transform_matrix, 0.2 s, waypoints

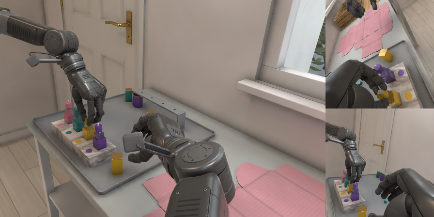R 431 -185 159, -8 71 -70, 66 57 50, 36, tips 15 21 124, 21 72 125, 4 72 125, -12 73 122, -28 75 109. L 460 74 97, 0 1 -100, -22 98 1, 11, tips 15 -33 124, 24 -60 126, 6 -60 125, -10 -43 56, -22 -42 51. Base. Camera 149 -551 472, 62 65 -44, 74 -68 5
right matrix: -0.750 0.656 -0.084 0.431 0.417 0.568 0.709 -0.185 0.513 0.497 -0.700 0.159; gripper: 0.036; thumb: 0.015 0.021 0.124; index: 0.021 0.072 0.125; middle: 0.004 0.072 0.125; ring: -0.012 0.073 0.122; little: -0.028 0.075 0.109
left matrix: -0.976 -0.216 -0.004 0.460 -0.216 0.976 0.005 0.074 0.003 0.006 -1.000 0.097; gripper: 0.011; thumb: 0.015 -0.033 0.124; index: 0.024 -0.060 0.126; middle: 0.006 -0.060 0.125; ring: -0.010 -0.043 0.056; little: -0.022 -0.042 0.051
base: 0.000 0.000 0.000

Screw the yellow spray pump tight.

right matrix: -0.749 0.657 -0.085 0.431 0.417 0.568 0.710 -0.185 0.515 0.496 -0.699 0.158; gripper: 0.037; thumb: 0.015 0.021 0.125; index: 0.021 0.072 0.126; little: -0.027 0.075 0.109
left matrix: -0.976 0.217 -0.002 0.460 0.217 0.976 0.007 0.075 0.004 0.006 -1.000 0.096; gripper: 0.000; thumb: 0.015 -0.043 0.121; index: 0.022 -0.053 0.123; middle: 0.006 -0.055 0.123; little: -0.021 -0.042 0.051
